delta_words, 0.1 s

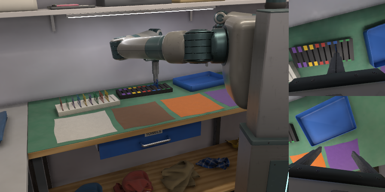R 416 375 1532, 0 100 0, 100 0 -4, 128. L 50 459 1551, 0 100 -1, 95 0 30, 0. Base. Camera 534, -1 34 94, 100 4 0

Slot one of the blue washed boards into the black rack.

R tipaway 0 L down 8 near 1 close 1
